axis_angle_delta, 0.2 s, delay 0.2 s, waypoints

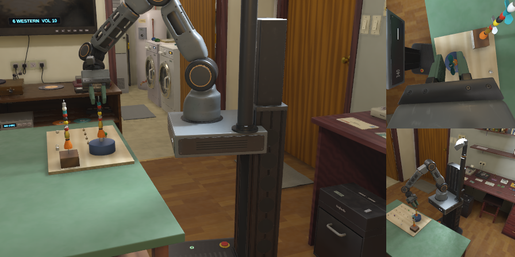R 428 20 209, -13 65 -75, 98 20 0, 27. Base. Camera 289 1415 516, -13 -95 -29, -99 14 0

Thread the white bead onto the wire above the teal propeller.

position: 2.3 -5.4 1.0; rotation: 0.00 -0.01 -1.00 5.2
base: 0.0 0.0 0.0
